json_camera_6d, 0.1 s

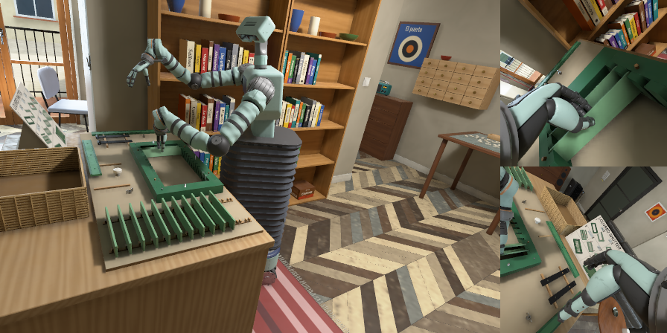R -541 -403 1461, -13 90 41, -61 25 -75, 81, tips 13 -10 103, 18 89 104, 3 90 105. L -419 -84 1416, -7 93 37, 48 35 -81, 9, tips 12 -30 104, 19 -53 106, 4 -49 106. Base. Camera 600, 13 -90 -40
{"right": {"position": [-0.541, -0.403, 1.461], "rotation": [0.783, 0.347, -0.516, -0.607, 0.250, -0.754], "gripper": 0.081, "thumb": [0.013, -0.010, 0.103], "index": [0.018, 0.089, 0.104], "middle": [0.003, 0.090, 0.105]}, "left": {"position": [-0.419, -0.084, 1.416], "rotation": [0.876, -0.122, 0.466, 0.478, 0.351, -0.805], "gripper": 0.009, "thumb": [0.012, -0.030, 0.104], "index": [0.019, -0.053, 0.106], "middle": [0.004, -0.049, 0.106]}, "base": [0.000, 0.000, 0.000]}

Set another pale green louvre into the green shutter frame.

{"right": {"position": [-0.541, -0.403, 1.462], "rotation": [0.783, 0.346, -0.516, -0.608, 0.250, -0.754], "gripper": 0.081, "thumb": [0.013, -0.010, 0.103], "index": [0.018, 0.089, 0.104], "middle": [0.003, 0.090, 0.105]}, "left": {"position": [-0.420, -0.084, 1.417], "rotation": [0.877, -0.122, 0.465, 0.477, 0.352, -0.806], "gripper": 0.013, "thumb": [0.012, -0.029, 0.104], "index": [0.019, -0.052, 0.105], "middle": [0.003, -0.054, 0.106]}, "base": [0.000, 0.000, 0.000]}
